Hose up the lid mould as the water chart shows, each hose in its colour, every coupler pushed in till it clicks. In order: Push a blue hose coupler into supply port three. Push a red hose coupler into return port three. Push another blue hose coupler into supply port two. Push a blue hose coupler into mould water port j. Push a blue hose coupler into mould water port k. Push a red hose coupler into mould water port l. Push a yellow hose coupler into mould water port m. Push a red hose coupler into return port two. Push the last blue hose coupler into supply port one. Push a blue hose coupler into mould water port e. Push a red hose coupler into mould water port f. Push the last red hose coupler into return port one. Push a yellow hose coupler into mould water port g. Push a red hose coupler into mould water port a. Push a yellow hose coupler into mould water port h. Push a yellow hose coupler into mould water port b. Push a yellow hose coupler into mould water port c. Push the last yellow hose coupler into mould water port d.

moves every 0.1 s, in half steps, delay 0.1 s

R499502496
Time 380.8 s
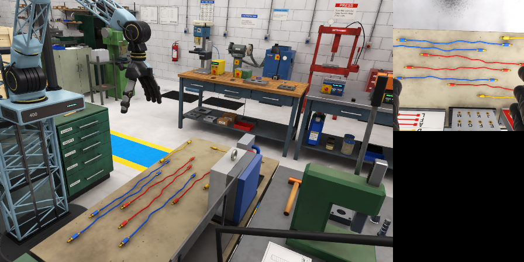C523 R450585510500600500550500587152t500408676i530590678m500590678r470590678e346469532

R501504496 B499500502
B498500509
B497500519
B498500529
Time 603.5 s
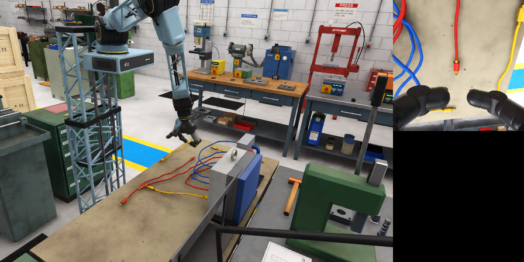C523 R503659562514594531418493557020t500477658i530623659m500521660r470625657e471486499

R503562507501484496500e512566490
R502536502500492498500e507538495
hold
hold
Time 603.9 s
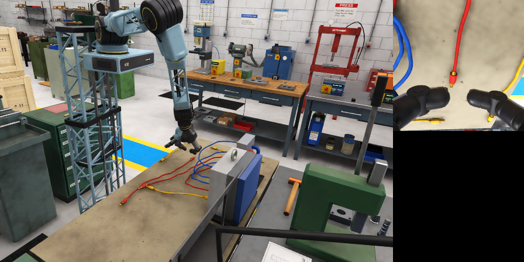C523 R503670563512594533412495548020t500477658i530623659m500521660r470625657e474499497

hold
R508528510500504500500
R518558520500510500500
R518568520498510500500
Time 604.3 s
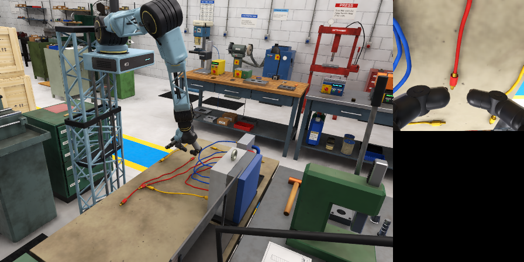C523 R504674564513594533413494549020t500477658i530623659m500521660r470625657e474502497

R511560513498508500500
R503548507
R500536502
R500520498500502498500
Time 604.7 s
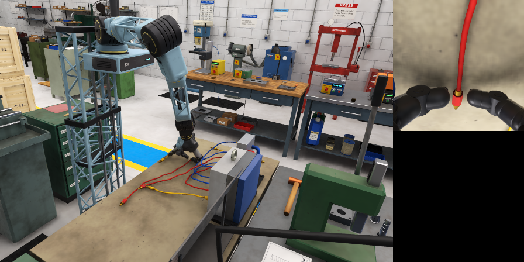C523 R506686567514594531416495554020t500477658i530623659m500521660r470625657e475518495

hold
R500500500i500503497
hold
Ri500503496
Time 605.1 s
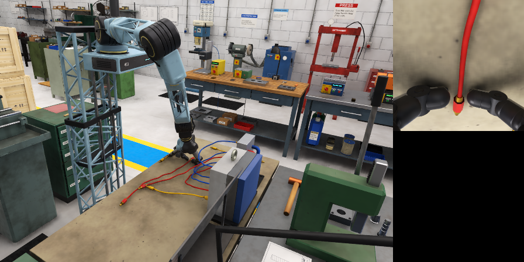C523 R506687566515594531416495554020t500477658i530624658m500521660r470625657e473521494

R500500502500500500500i500504496
Ri500504495
Ri500503496
R498500502i500502498
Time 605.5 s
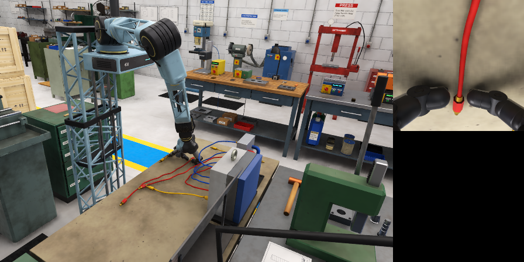C523 R506687567514594531416495554020t500477658i530624658m500521660r470625657e474521494

R497502503i500502498
Rt500503500i500502498m500496500
Rt500505500m500495500
Rm500495500
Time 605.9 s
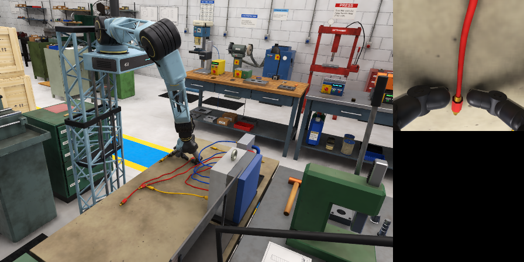C523 R506687567514594531416495554018t500478658i530623659m500519660r470625657e474521494

Rm500495500
Rt500503501m500495500
Rt500503501m500495500
Rt500503500m500495500
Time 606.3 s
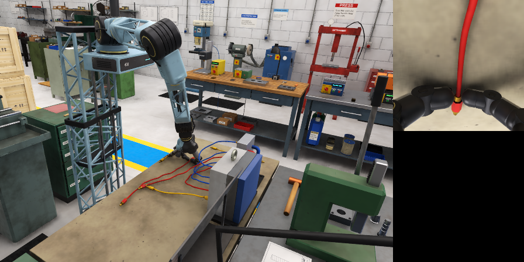C523 R506687567514594531416494554007t500483658i530623659m500513660r470625657e474521494

Rt500504500m500495500
Rt500504500m500495500
Rt500501499m500497498
Rt500505497i500499500m500491495r500495505
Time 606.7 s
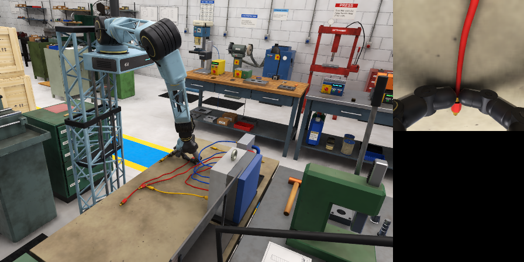C523 R506687567514594531416495554002t500485658i530622659m500510661r470625657e474521494

Rt500508495i500496504m500486491r500493506
Rt500510495i500492506m500484491r500493506
Ri500492506r500492506
Ri500492506r500492506
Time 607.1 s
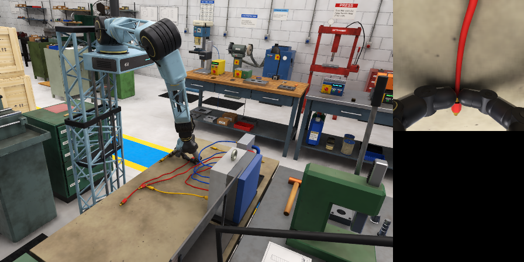C523 R506687567514594531416494554001t500485658i530619662m500510661r470618662e474521494

R500502500i500492506m500484490r500492506
Rt500510494r500492505
R500500500500500500500i500492506r500492505
Rr500492505
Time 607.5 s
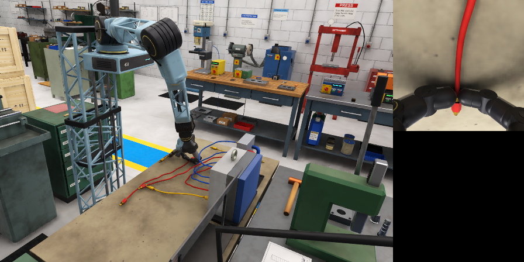C523 R505687567513594532416493554001t500485658i530617663m500510661r470609669e474521495

Ri500492506r500492505
hold
hold
Ri500495503r500499500
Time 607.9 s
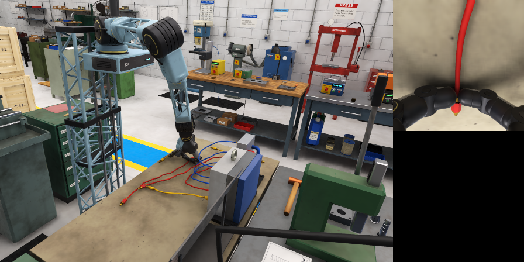C523 R505687567513594532416493554001t500485658i530615666m500510661r470600674e476520496

Rt500506496i500501499m500491493r500507496
Rt500499498i500505496m500501497r500514491
Rt500495500i500507494m500508499r500516490
Rt500494500i500508493m500509500r500515489
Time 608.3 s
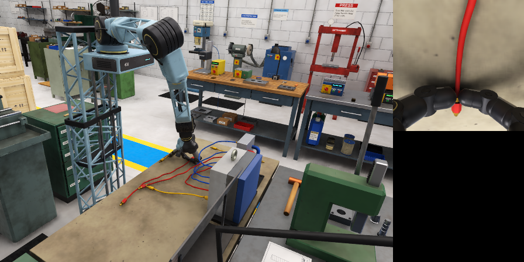C523 R506687567513594532416493554002t500485658i530618663m500510660r470608670e476520496

Ri500506494r500513490
Ri500504496r500509492
Rt500499500m500501500
hold
